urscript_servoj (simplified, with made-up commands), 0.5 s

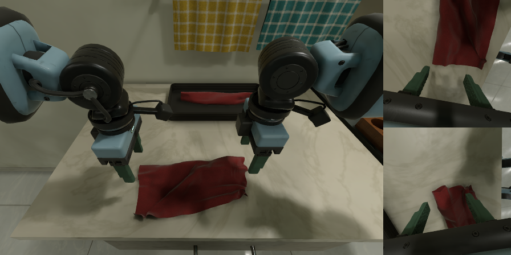R joints 142 36 -101 114 104 -85 -14, 457 -136 888, 0 -1 -100, -100 1 0, 72. L joints 152 34 -112 118 -71 75 -13, 437 132 884, -1 0 -100, -100 0 1, 68. Torso joints 300. Base. Head 0 45. Camera 228 0 1203, 71 0 -71, 0 -100 0
right: servoj([2.4859, 0.6273, -1.7629, 1.9893, 1.8117, -1.4778, -0.2402])
right: rq_move(89)
left: servoj([2.6527, 0.6007, -1.9518, 2.0623, -1.2430, 1.3168, -0.2330])
left: rq_move(97)
set_torso([0.300])
set_base([0.000, 0.000, 0.0000])
set_head([0.0012, 0.7840])

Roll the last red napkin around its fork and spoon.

right: servoj([2.4121, 0.6009, -1.7896, 1.9466, 1.7368, -1.4372, -0.2971])
right: rq_move(98)
left: servoj([2.5737, 0.5632, -1.9901, 2.0240, -1.3220, 1.2621, -0.1765])
